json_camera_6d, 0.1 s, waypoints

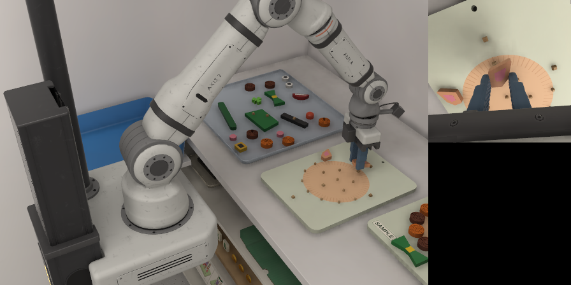R 369 48 1477, 3 81 59, 25 56 -79, 25. Base. Camera 1808, -3 -81 -58
{"arm": {"position": [0.369, 0.048, 1.477], "rotation": [0.967, -0.173, 0.188, 0.253, 0.563, -0.786], "gripper": 0.025}, "base": [0.000, 0.000, 0.000]}

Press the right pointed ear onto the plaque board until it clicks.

{"arm": {"position": [0.377, 0.079, 1.434], "rotation": [0.932, -0.238, 0.275, 0.362, 0.534, -0.764], "gripper": 0.000}, "base": [0.000, 0.000, 0.000]}
